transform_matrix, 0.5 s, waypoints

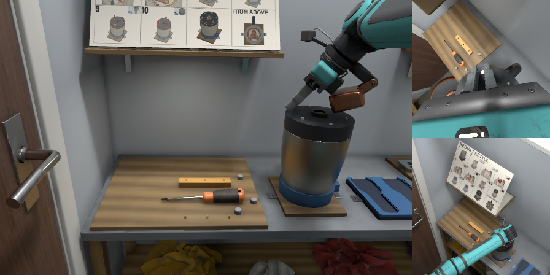R 486 148 242, 12 56 -82, 98 -21 0, 15. Base. Camera -226 185 451, 89 22 -41, 25 -97 3
matrix: 0.170 0.978 0.119 0.486 0.805 -0.207 0.556 0.148 0.568 0.001 -0.823 0.242; gripper: 0.015
base: 0.000 0.000 0.000

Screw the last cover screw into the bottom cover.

matrix: -0.626 0.641 -0.443 0.486 0.525 0.767 0.369 0.148 0.576 -0.002 -0.817 0.242
